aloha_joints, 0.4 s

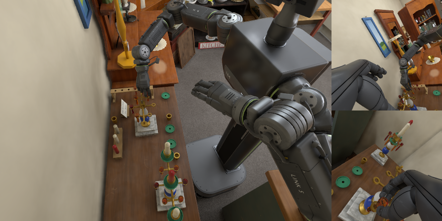R joints 73 71 -92 108 109 -48 -53, 440 -236 236, 0 1 -100, 22 97 1, 14, tips 12 24 104, 20 49 105, 6 52 105, -8 36 47, -19 35 43. L joints 56 69 -16 138 120 -63 12, 317 123 562, -2 -48 -88, -45 79 -42, 81, tips 13 10 103, 18 -89 104, 3 -90 105, -11 -90 102, -24 -88 86. Torso joints 834. Base. Camera 534 386 951, -17 -55 -81, -95 30 0
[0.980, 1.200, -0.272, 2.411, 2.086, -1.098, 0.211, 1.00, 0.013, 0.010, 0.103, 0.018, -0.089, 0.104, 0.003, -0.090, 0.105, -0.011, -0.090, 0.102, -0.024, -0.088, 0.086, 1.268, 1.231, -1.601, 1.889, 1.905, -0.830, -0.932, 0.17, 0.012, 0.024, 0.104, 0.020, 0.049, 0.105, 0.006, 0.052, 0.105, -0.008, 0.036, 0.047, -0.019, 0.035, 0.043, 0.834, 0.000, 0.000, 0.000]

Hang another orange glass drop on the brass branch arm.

[0.980, 1.200, -0.272, 2.411, 2.086, -1.098, 0.210, 1.00, 0.013, 0.010, 0.103, 0.018, -0.089, 0.104, 0.003, -0.090, 0.105, -0.011, -0.090, 0.102, -0.024, -0.088, 0.086, 1.231, 1.216, -1.610, 1.870, 1.888, -0.792, -0.953, 0.01, 0.014, 0.035, 0.101, 0.019, 0.045, 0.104, 0.005, 0.045, 0.103, -0.008, 0.035, 0.048, -0.018, 0.035, 0.043, 0.834, 0.000, 0.000, 0.000]
